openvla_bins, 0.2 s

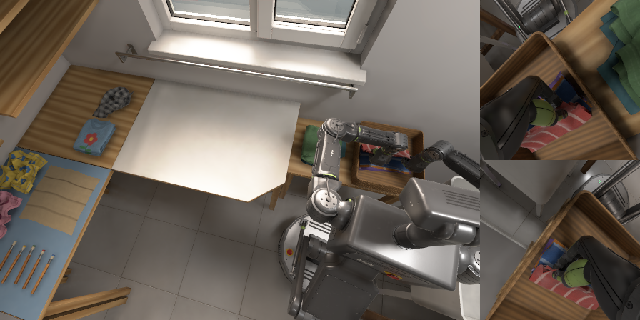R 850 -1 1172, 21 -32 92, -15 92 35, 0, tips 14 37 125, 19 50 126, 4 51 126, -12 47 121, -27 49 109. L 667 -37 1199, 22 -30 93, 14 -93 -34, 0, tips 14 -39 125, 18 -53 126, 4 -52 126, -13 -47 122, -28 -49 110. Base. Camera 1887, -7 -39 -92

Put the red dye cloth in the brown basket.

126 137 128 123 128 129 0 128 128 128 128 128 128 128 128 128 128 128 128 128 128 128 126 137 128 124 127 129 0 128 128 128 128 128 128 128 128 128 128 128 128 128 128 128 128 128 128
